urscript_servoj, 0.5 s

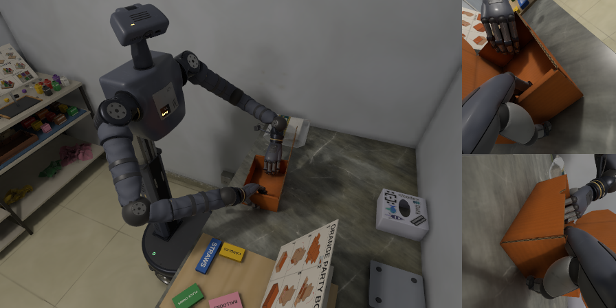R joints 48 37 -77 90 85 -25 -77, 538 -39 928, 54 21 -82, -19 97 13, 25, tips 15 26 125, 21 67 126, 4 67 125, -13 67 121, -28 69 109. L joints 31 37 -40 84 79 -69 -64, 507 179 918, 5 -1 -100, -10 100 -1, 25, tips 15 -27 124, 21 -67 125, 4 -67 125, -12 -67 122, -28 -69 109. Torso joints 845. Base. Camera 794 -743 1875, -35 66 -67, 89 45 -3
servoj([0.8328, 0.6467, -1.3503, 1.5668, 1.4760, -0.4392, -1.3499]) # right
rq_move(188) # right
set_thumb([0.015, 0.026, 0.125]) # right
set_index([0.021, 0.067, 0.126]) # right
set_middle([0.004, 0.067, 0.125]) # right
set_ring([-0.013, 0.067, 0.121]) # right
set_little([-0.028, 0.069, 0.109]) # right
servoj([0.5487, 0.6413, -0.6963, 1.4718, 1.3709, -1.2120, -1.1197]) # left
rq_move(188) # left
set_thumb([0.015, -0.027, 0.124]) # left
set_index([0.021, -0.067, 0.125]) # left
set_middle([0.004, -0.067, 0.125]) # left
set_ring([-0.012, -0.067, 0.122]) # left
set_little([-0.028, -0.069, 0.109]) # left
set_torso([0.845])
set_base([0.000, 0.000, 0.0000])

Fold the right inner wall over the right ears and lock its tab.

servoj([0.7970, 0.6217, -1.3490, 1.5082, 1.5145, -0.3999, -1.4594]) # right
rq_move(138) # right
set_thumb([0.015, 0.017, 0.125]) # right
set_index([0.021, 0.076, 0.126]) # right
set_middle([0.004, 0.077, 0.126]) # right
set_ring([-0.013, 0.077, 0.121]) # right
set_little([-0.028, 0.079, 0.109]) # right
servoj([0.5555, 0.6271, -0.7083, 1.4372, 1.3570, -1.2108, -1.1340]) # left
rq_move(183) # left
set_index([0.021, -0.071, 0.126]) # left
set_middle([0.004, -0.066, 0.125]) # left
set_little([-0.027, -0.070, 0.109]) # left
set_torso([0.844])
set_base([0.000, 0.000, -0.0003])
